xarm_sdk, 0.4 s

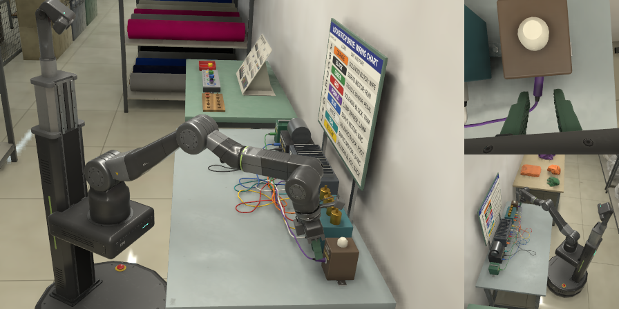R 847 -35 80, 25 16 -96, 54 -84 0, 29. Base. Camera 1137 -1179 921, -40 81 -43, 88 47 5
arm.set_servo_cartesian([847.2, -35.0, 79.8, -180.0, -17.0, 32.4])
arm.set_gripper_position(228)
base.move(0.0, 0.0, 0.0)

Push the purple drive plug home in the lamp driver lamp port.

arm.set_servo_cartesian([854.6, -30.7, 56.6, -180.0, -17.1, 32.4])
